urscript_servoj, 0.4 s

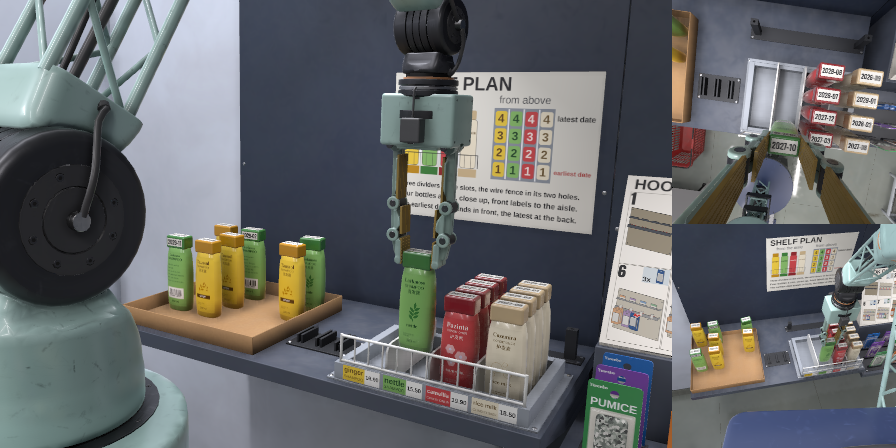R joints 8 25 121 0 34 -9, 637 -89 227, 0 0 -100, 0 -100 0, 48. Torso joints 160. Base. Camera -309 -500 453, 84 51 -18, 52 -86 2
servoj([0.1470, 0.4357, 2.1117, 0.0043, 0.5984, -0.1485])
rq_move(185)
set_torso([0.160])
set_base([0.000, 0.000, 0.0000])

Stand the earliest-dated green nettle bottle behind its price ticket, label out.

servoj([0.1474, 0.5060, 2.1513, 0.0037, 0.4843, -0.1487])
rq_move(194)
set_base([0.000, 0.000, 0.0001])
